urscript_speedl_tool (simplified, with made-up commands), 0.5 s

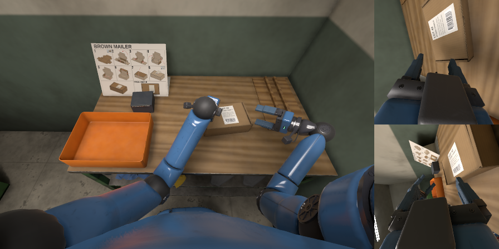R 316 555 421, -79 27 55, 31 95 -2, 94. L 119 560 460, 28 75 59, -32 66 -68, 65. Base. Head -3 56. Camera 1565, 0 83 56, 100 0 0

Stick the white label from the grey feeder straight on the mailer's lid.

right: speedl(in_tool([0.000, 0.000, 0.000, 0.00, 0.00, 0.00]), a=5)
right: rq_move(0)
left: speedl(in_tool([-0.013, 0.000, -0.009, 0.02, 0.00, 0.01]), a=5)
left: rq_move(0)
set_base([0.000, 0.000, 0.000])
set_head([0.00, 0.00])
